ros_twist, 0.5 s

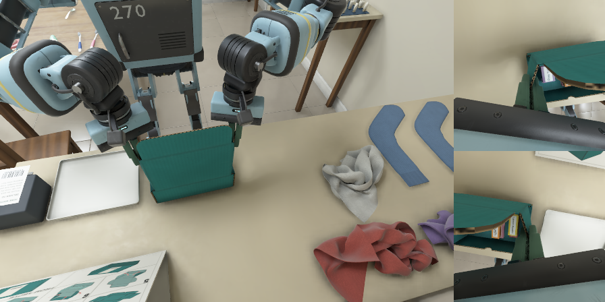R 523 -74 180, 15 7 -99, 38 -93 0, 2. L 522 159 178, 14 -6 -99, -37 -93 1, 2. Base. Camera 869 43 627, -57 16 -80, 24 97 2

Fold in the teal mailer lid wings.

right_twist: {linear: {x: -0.044, y: 0.030, z: -0.019}, angular: {x: 0.07, y: -0.36, z: -0.80}}
right_gripper: {position: 0.005}
left_twist: {linear: {x: -0.043, y: -0.030, z: -0.019}, angular: {x: -0.05, y: -0.38, z: 0.80}}
left_gripper: {position: 0.005}
cmd_vel: {linear: {x: 0.000, y: 0.000}, angular: {z: 0.000}}
